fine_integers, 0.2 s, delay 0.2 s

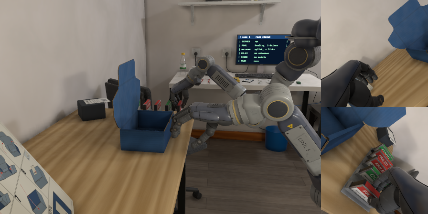R 542 -405 863, 1 -26 -97, 100 0 1, 10, tips 15 34 124, 22 59 125, 4 59 125, -12 59 122, -28 56 109. L 454 211 952, 53 -9 -85, -83 15 -53, 38, tips 15 -20 125, 21 -73 125, 4 -73 125, -12 -74 122, -27 -76 109. Base. Camera 391 929 1238, 17 -95 -27, -98 -17 -1
54226,-40539,86295,20786,20769,-2695,982,1498,3419,12420,2165,5884,12522,384,5918,12492,-1248,5877,12213,-2757,5600,10922,45421,21063,95230,-17477,20783,-6012,3784,1529,-2042,12480,2059,-7316,12515,415,-7337,12518,-1215,-7360,12176,-2745,-7598,10905,0,0,0

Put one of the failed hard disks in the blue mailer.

54307,-40563,91950,20800,20742,-2676,0,1697,5661,11566,2071,4711,12116,413,5335,12221,-1207,5464,12070,-2759,5588,10923,45413,21074,95229,-17475,20781,-6014,3811,1545,-2041,12485,2057,-7332,12518,417,-7296,12481,-1218,-7420,12175,-2751,-7581,10905,0,5,1
